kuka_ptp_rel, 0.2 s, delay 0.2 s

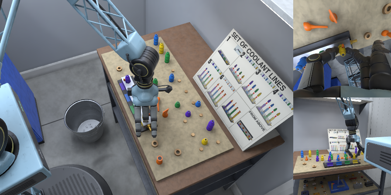R joints -46 55 -56 124 62 42 68, 569 -19 80, -7 -11 -99, -50 -86 13, 15, tips 0 -20 175, 30 102 174, 0 18 178, -30 94 176. Torso joints 582. Base. Camera 298 -450 957, 30 47 -83, 84 -54 0

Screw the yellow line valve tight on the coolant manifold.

PTP_REL {A1 0.37, A2 1.67, A3 -1.66, A4 -0.80, A5 1.52, A6 4.27, A7 15.39}
GRIP(0.0)
SET_torso({t1 -0.8})
